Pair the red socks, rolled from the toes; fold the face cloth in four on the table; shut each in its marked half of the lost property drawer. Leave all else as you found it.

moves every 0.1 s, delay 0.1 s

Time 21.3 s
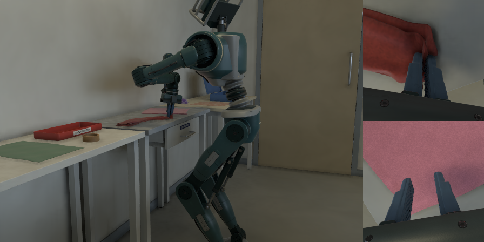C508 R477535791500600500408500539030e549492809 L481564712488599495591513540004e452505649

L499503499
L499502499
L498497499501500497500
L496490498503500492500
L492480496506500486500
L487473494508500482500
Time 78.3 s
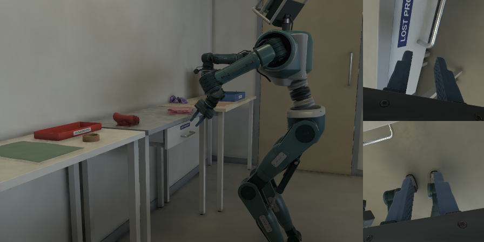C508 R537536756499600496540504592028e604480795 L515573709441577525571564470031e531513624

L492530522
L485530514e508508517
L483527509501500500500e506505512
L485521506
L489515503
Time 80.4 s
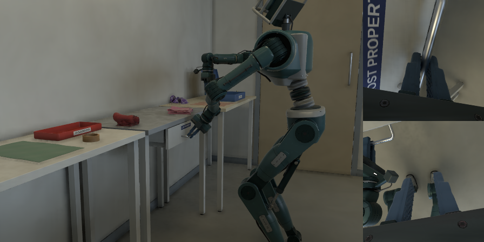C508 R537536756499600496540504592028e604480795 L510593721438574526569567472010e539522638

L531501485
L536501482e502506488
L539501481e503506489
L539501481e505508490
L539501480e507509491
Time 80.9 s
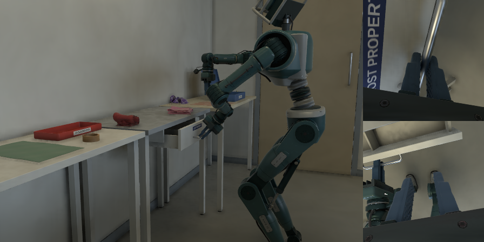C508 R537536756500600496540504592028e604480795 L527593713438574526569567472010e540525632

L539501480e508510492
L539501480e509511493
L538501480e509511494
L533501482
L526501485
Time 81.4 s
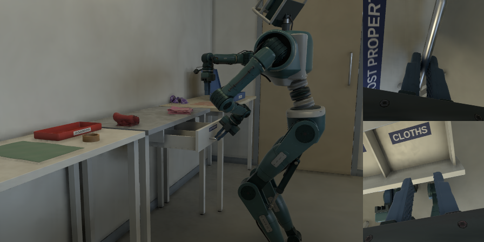C508 R537536756500600496540504592028e604480795 L549593705438574527569567472010e545531629

L519501488
L513501490
L506501493
hold
hold
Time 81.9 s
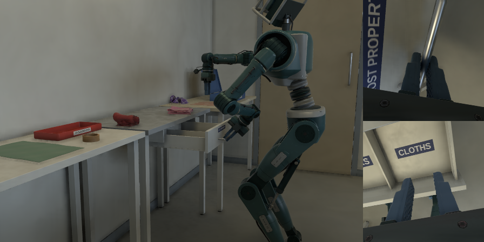C508 R537536756499600496540504592028e604480795 L558593701438574527569567472010e548535628

L499501495499500500522
hold
L499501495
L500499499
L503495500
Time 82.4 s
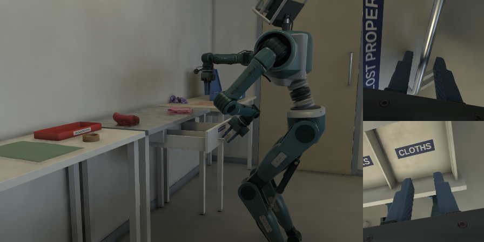C508 R537536756499600496540504592028e604480795 L558593699438574526569567472032e548534627

L506490499
L507481495499500498500
L506472489497500494500e490491494
L501465482495500490500e484484486
L494462476494499487500e481479477
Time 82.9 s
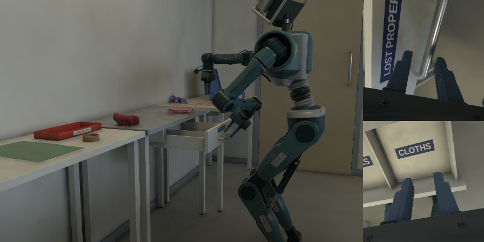C508 R537536756499600496540504592028e604480795 L561583696443579524573562469032e546533625

L486462475495497485500e481476472
L478464478497493485500
L468469486501486486500
L459474494504479487500
L453477500505475488500
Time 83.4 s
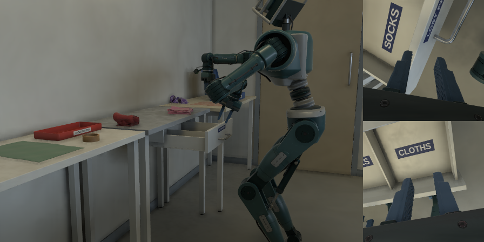C508 R537536756499600496540504592028e604480795 L549563685464592515590538481032e537521611

L451479503506474489500
L450479503506473490500
L450480503506472490500
L449482503505472490500
L448484503505471490500e492489510
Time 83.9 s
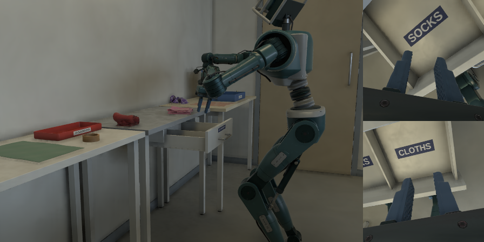C508 R537536756499600496540504592028e604480795 L523552686478597510593518533032e534514607

L448488503503471490500
L448490504502470490500
L447490504501470491500
L447489503501470491500
L451487503501472492500
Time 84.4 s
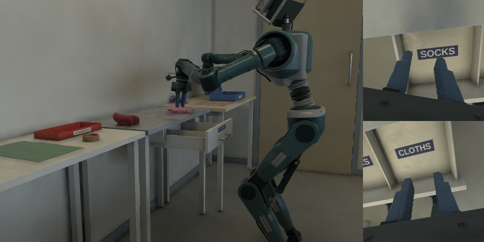C508 R537536756499600496540504592028e604480795 L494545688493600506562500579032e530509617

L457485503500475493500
L468487502499481495500
L479490501499488497500
L489495500499495500500
hold
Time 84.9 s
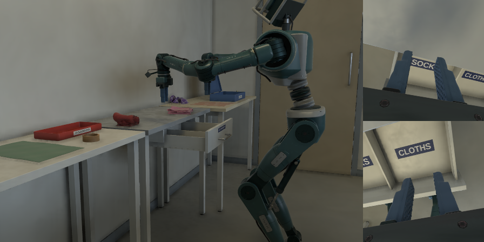C508 R537536756499600496540504592028e604480795 L476539689503600505529494595032e526498633

hold
L500500500
L500500500500500500500
hold
B504502500
B512508500
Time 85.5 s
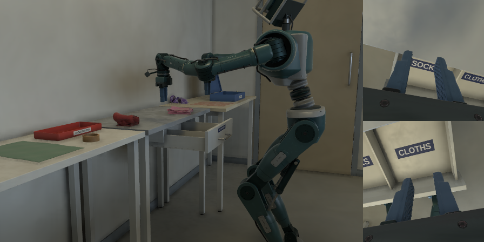C508 R537536756499600496540504592028e604480795 L475539689502600505529495596032e526497634

B524516501
B534523501
B540528501
B541529501
B538526502
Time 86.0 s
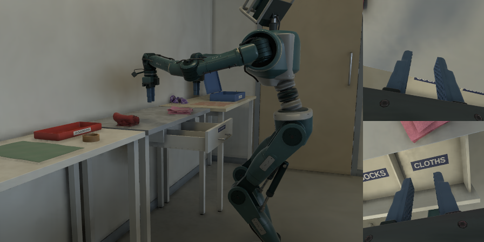C508 R517536752499600496540504592028e588480791 L456539685502600505529495596032e510497630

B531521501
B519513500
B507505500
hold
hold
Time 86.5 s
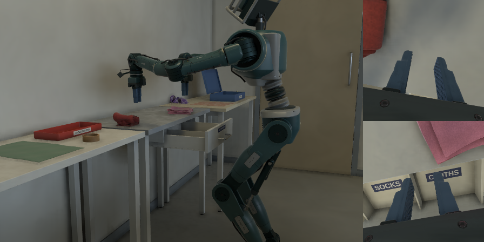C508 R503536749500600496539504592028e570480788 L442539682502600505529495596032e493497627

hold
hold
hold
L500500499500500500540
L497501492500500500540
L493503483500500500540
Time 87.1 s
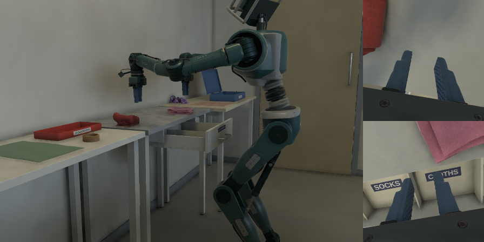C508 R504536749499600496539504592028e571480788 L442539682502600505529495596037e493497626

L487506470500500500540
L482507459500500500540
L481508455500500500540
L482508456500500500537
L486506466
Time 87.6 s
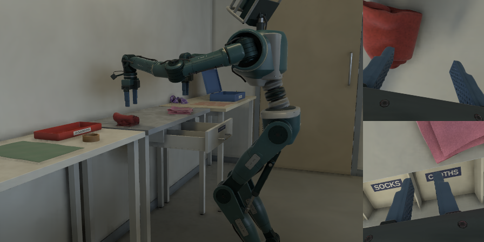C508 R504536749499600496539504592028e571480788 L435542664502600505529495596082e493498616

L490504478
L495502490
hold
hold
hold
hold
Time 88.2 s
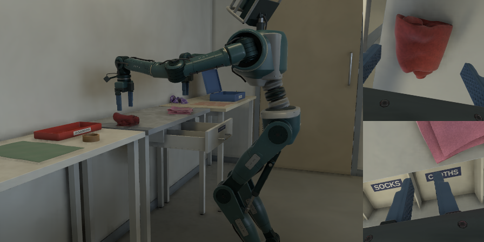C508 R504536749499600496539504592028e571480788 L431543654502600505529495596110e493498612

L501507500
L501515500500498500500
L501525500
L500531501500498500500
L500531500
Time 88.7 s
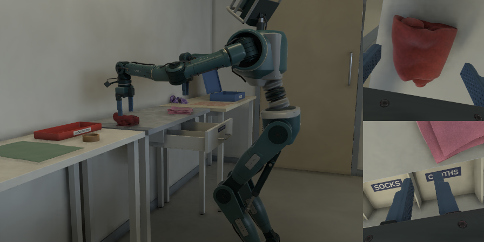C508 R504536749499600496539504592028e571480788 L431552654502600505527495596110e494501612

L501527500
L501520500
L500513500
L499506500
L500502500
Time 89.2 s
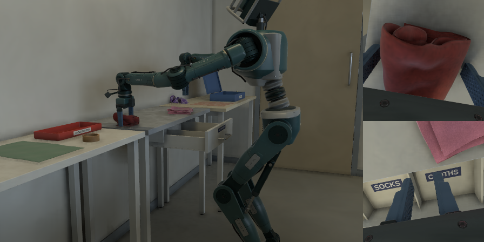C508 R504536749499600496539504592028e571480788 L431563654501600505526495596110e496506614

hold
hold
L500500499500500500460
L500500499500500500460
L500500499500500500460
L500500500500499500460
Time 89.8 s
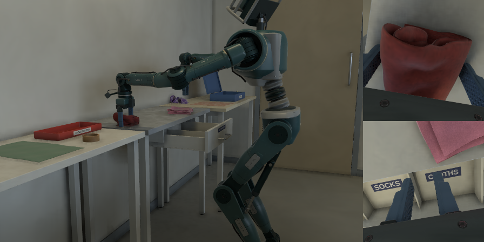C508 R504536749499600496539504592028e571480788 L431563653501600505526495596099e496506614

L500500500500499500460
L500500500500500500490
L500500500500501500490
L500500500500500500490
L499500500500500500490
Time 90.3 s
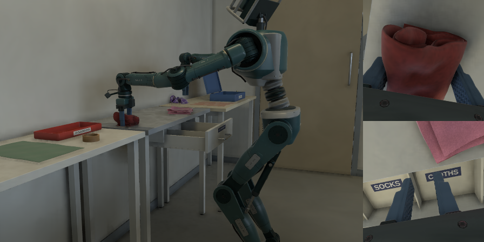C508 R504536749499600496539504592028e571480788 L431563653501600505526495596071e496506614

hold
L500500500
L501500500500500500490
L500501500500500500490
L500501500500500500490
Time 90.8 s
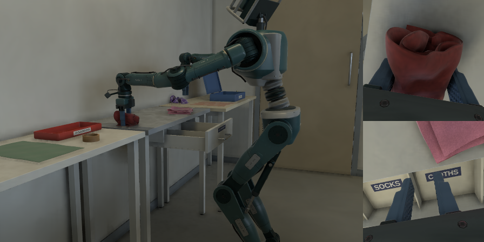C508 R504536749499600496539504592028e571480788 L431563653501600505526495596053e496506614

L500500500500500500490
L500500500500500500490
L500500500500500500490
L500499500500500500490
L500492500500500500490
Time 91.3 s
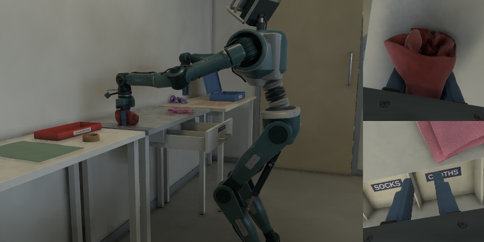C508 R504536749499600496539504592028e571480788 L431563653501600505526495596032e496506614

L500483500500500500490
L500469501500500500490e496487493
L502459502500500500490e494483492
L510460505
L519468508500501500500
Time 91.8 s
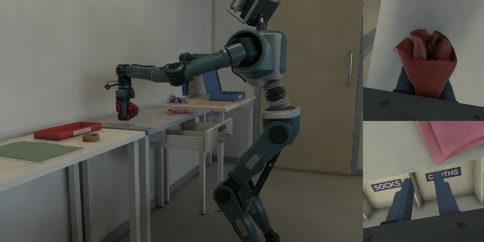C508 R504536749500600496539504592028e571480788 L431550654501600505526495597018e494501611

L531480513499502500500
L541492518499503500500
L547498521499503500500
L549500522499503499500e505508491
L549500522499503499500e501498491
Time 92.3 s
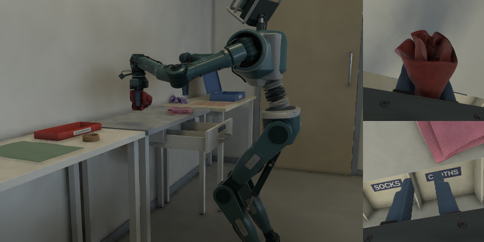C508 R504536749500600496539504592028e571480788 L449541662500600503529497596018e496505604

L550500522499503499500e499494493
L550501522500503500500e498493498
L550501522499503500500e498496504
L550500522499504499500e496494509
L549502521499504499500e496495512
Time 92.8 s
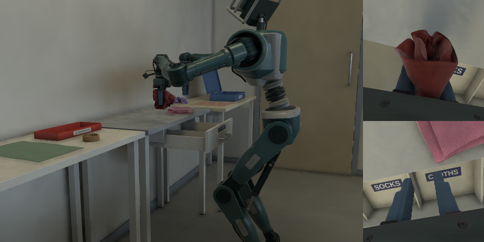C508 R504536749499600496539504592028e571480788 L476541673499600501534499594018e496503602

L546507518e497496512
L544515514500502500500e499502511
L540526507
L535535501
L531539499500501499500
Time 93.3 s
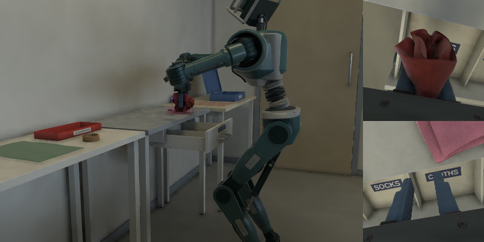C508 R504536749500600496539504592028e571481788 L501548682499600500538500593018e495504608

L528541499
L521542501
L513542504
L508539508
L506535511
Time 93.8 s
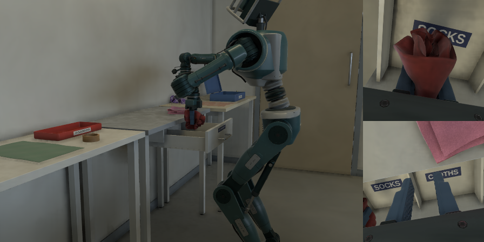C508 R504536749499600496539504592028e571480788 L514568682500600500538500592018e501516608

L506531514
L506528516
L507526516
L506524515
L505518511
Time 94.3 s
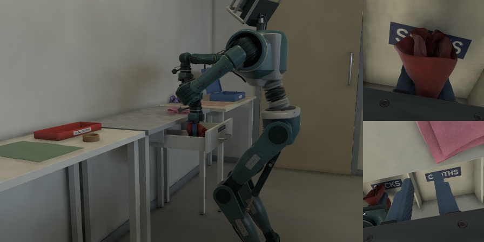C508 R504536749499600496539504592028e571480788 L518588690500600500538500592018e506524616

L503511507
L502505504
hold
L500500500
hold
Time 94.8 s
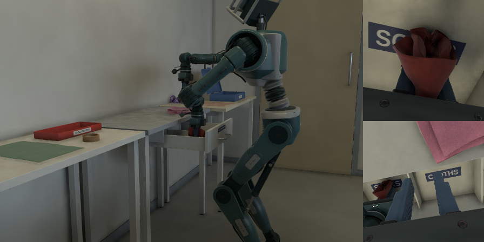C508 R504536749499600496539504592028e571480788 L519594693500600500538500592018e508527620

L500500500500501500500
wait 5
R500499500500500500522 L500499500500500500540
L500498500500500500540
R500499500 L500498500500500500540
R500499500 L499499500500500500540
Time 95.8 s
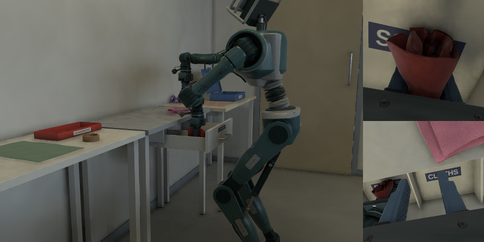C508 R504536749499600496539504592044e571480788 L519593693500600500538500592034e508527620

R500498500 L499499500500500500532
L500498500
L500493500
L500488499
R500501500 L500480499
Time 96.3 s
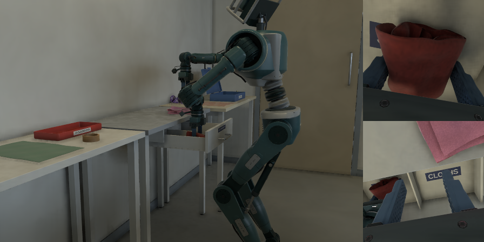C508 R504535749499600496539504592050e571480788 L519591693500600500538500592075e508526620

R500502500 L500472499
R499503503500499500500 L499466498
R499504507500498500500 L498463494
R498506516499496500500 L496463487
R496508524498493501500 L494462480
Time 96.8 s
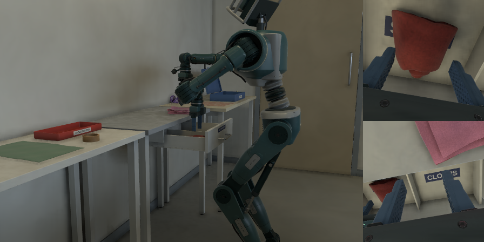C508 R503536750500600496538504592050e571481788 L519575692500600500538500592075e504521618

R494510530498491501500 L492462475e489480479
R493511535498490501500 L491465472
R493512538498489501500 L490471469
R493513540498489502500 L490477466
R493515539498489502500 L490480467
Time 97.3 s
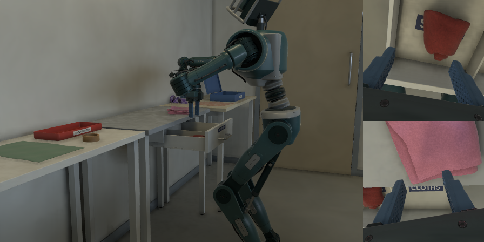C508 R500542767500600492521508597050e574483790 L514556678500600501539500592075e499512605

R494516536498489501500 L490481470
R495514526498492501500 L492484478
R496510516499495501500 L496488487
R498505508 L498493494
R500501502
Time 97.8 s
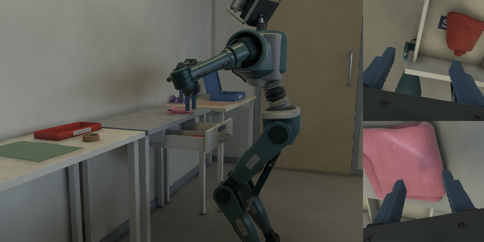C508 R497549784500599487505513599050e573487789 L510546664500600500539500592075e500505591

hold
hold
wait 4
R501500500
hold
hold
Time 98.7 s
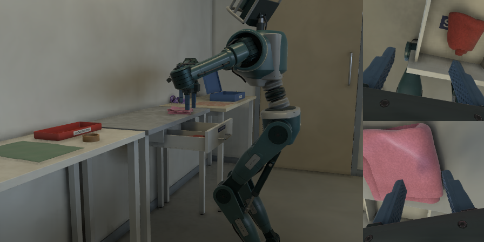C508 R498550784500599488505512599050e573487789 L510546664500600500538500592075e500505591

R500500500
R500505501
R500513501
R500523501
R499531501
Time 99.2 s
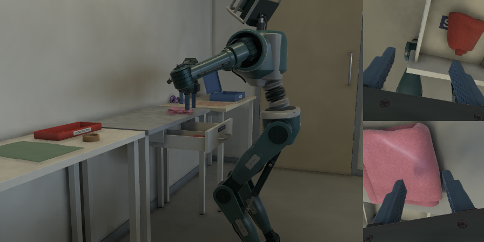C508 R498553785500599488505512599050e573488789 L510546664500600500538500592075e500505591

R499529501
R500519501
R500509500
R501505500
hold
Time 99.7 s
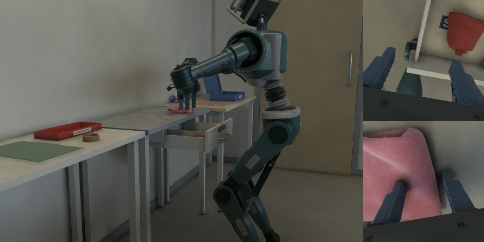C508 R498563785499599487505513599050e572493787 L510546664500600500539500592075e500505591

hold
R500503497501500500460
R500503493501500500460
R500504492501500500462
R500504493
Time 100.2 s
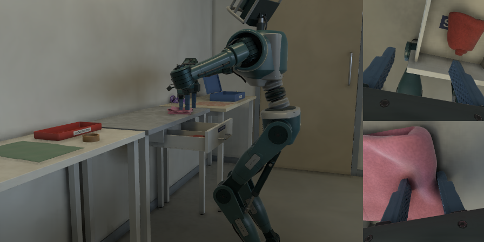C508 R497563783499599487504513599032e572493787 L510546664500600500538500592075e500505591

R501504494
R501505495
R501505496
R501505497500500499500
hold
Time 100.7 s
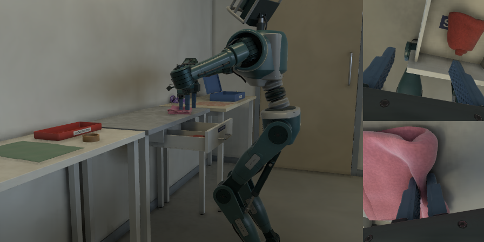C508 R497563780498599488505512599011e572493787 L510546664500600500538500592075e500505591

R501504498500500499497
R501498496501500499500
R501490493503500499500
R500475489506500499497
R500462485507500499497
R499454482506500500500
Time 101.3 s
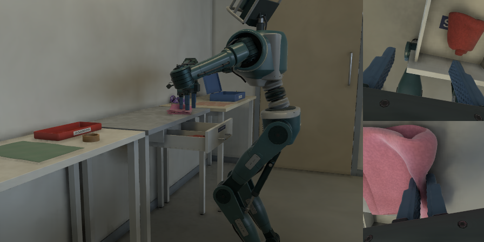C508 R497558777500600493505507600010e572490788 L510546664500600500538500592075e500505591

R500453480505500500500e497475501
R501454477
R504458475501501499500
R512468472500503499500
R521480470500506499500
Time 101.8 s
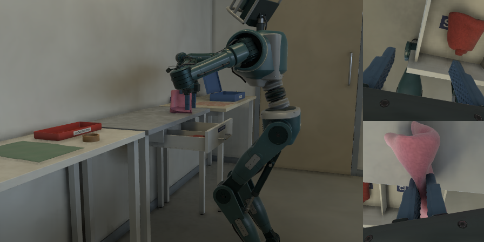C508 R498533766499600500506500600010e571478788 L510546664500600500538500592075e500505591

R529490467500509499500
R534497464500510500500
R538500464500511500500
R538501464500511499500
R537502464500511499500
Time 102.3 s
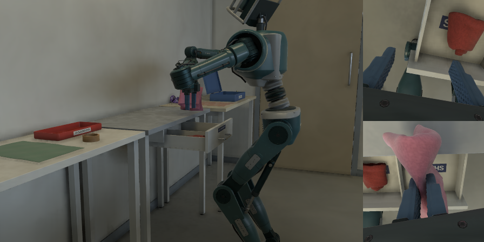C508 R514527747499600501521500598010e576476791 L510546664500600500539500592075e500505591

R536504466499511499500
R530512472499509499500
R522523479500506499500
R513534487500504499500e498512499
R507542494
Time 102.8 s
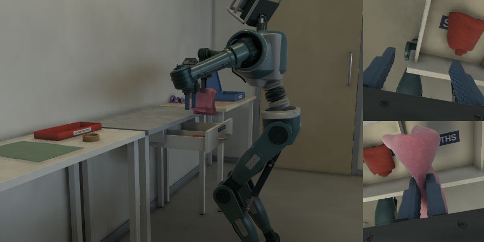C508 R531532731500600501537499593010e577479791 L510546664500600500538500592075e500505591

R505547497
R504548498
R503546500499500501500
R504544503498500502500
R506539508497501503500
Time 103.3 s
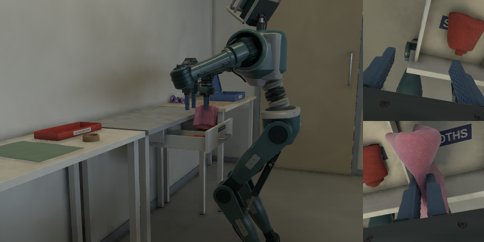C508 R534557729500600500538500592010e577490790 L510546664500600500538500592075e500505591

R507534514496501505500
R508529519495500507500
R509526522495500507500e534501511
R509522522496500505500
R509520521497500503500
